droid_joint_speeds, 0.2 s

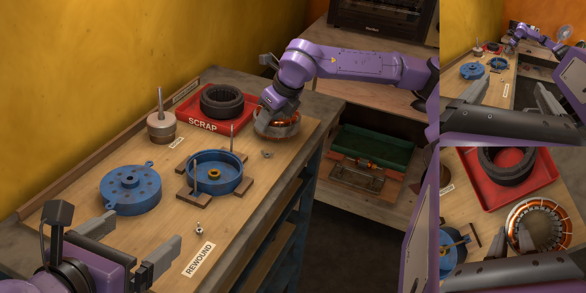R joints 127 89 64 120 46 104 22, 474 -417 59, 35 -14 -93, -41 -91 -2, 26. L joints 143 54 36 95 37 -84 112, 492 156 220, -11 -95 -28, -99 11 3, 94. Torso joints 619. Camera 243 531 682, 28 -76 -58, -93 -36 2

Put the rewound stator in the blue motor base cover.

[0.27, -0.33, 0.18, -0.22, 0.19, 0.44, -0.31, 1.00, -0.02, -0.02, 0.01, -0.02, 0.01, 0.00, -0.01, 0.00, 0.001]
